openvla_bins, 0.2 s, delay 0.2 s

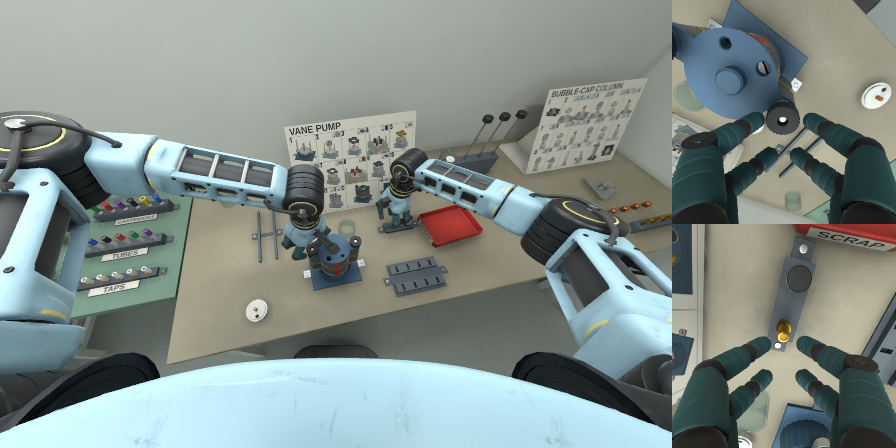R 173 -17 717, 0 54 84, 45 75 -48, 22, tips 18 -19 131, 19 19 131, -19 19 131, -19 -20 131. L -74 49 562, -10 46 88, -69 60 -39, 35, tips 18 25 131, 19 -26 131, -19 -14 127, -19 14 127. Base. Head 0 57. Camera 1448, 0 -54 -84

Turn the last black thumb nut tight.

128 128 128 128 128 128 51 128 128 128 128 128 128 128 128 128 128 128 128 129 134 125 128 80 52 81 128 128 128 128 128 128 128 127 128 128 129 128 128 128 128 128 128
